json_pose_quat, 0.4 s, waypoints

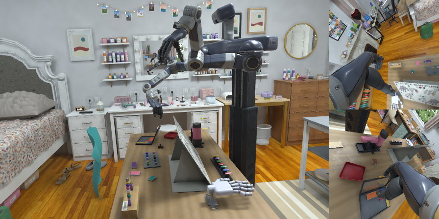R 361 -404 189, 1 -6 -100, -19 98 -6, 33, tips 15 14 124, 15 80 125, 6 44 74, -10 40 66, -21 39 59. L 569 167 602, 0 0 -100, -100 0 0, 96, tips 15 12 123, 21 -106 124, 4 -106 125, -13 -107 122, -28 -104 102. Base. Camera 1115 1052 595, -48 -85 -21, -87 50 -5
{"right": {"position": [0.361, -0.404, 0.189], "rotation": [0.005, -0.096, 0.995, -0.029], "gripper": 0.033, "thumb": [0.015, 0.014, 0.124], "index": [0.015, 0.080, 0.125], "middle": [0.006, 0.044, 0.074], "ring": [-0.010, 0.040, 0.066], "little": [-0.021, 0.039, 0.059]}, "left": {"position": [0.569, 0.167, 0.602], "rotation": [0.000, -0.707, 0.707, 0.002], "gripper": 0.096, "thumb": [0.015, 0.012, 0.123], "index": [0.021, -0.106, 0.124], "middle": [0.004, -0.106, 0.125], "ring": [-0.013, -0.107, 0.122], "little": [-0.028, -0.104, 0.102]}, "base": [0.000, 0.000, 0.000]}

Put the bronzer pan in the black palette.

{"right": {"position": [0.334, -0.341, 0.214], "rotation": [0.008, -0.341, 0.940, -0.020], "gripper": 0.035, "thumb": [0.015, 0.013, 0.124], "index": [0.015, 0.081, 0.125]}, "left": {"rotation": [0.000, -0.707, 0.707, 0.001]}, "base": [0.001, 0.000, 0.001]}
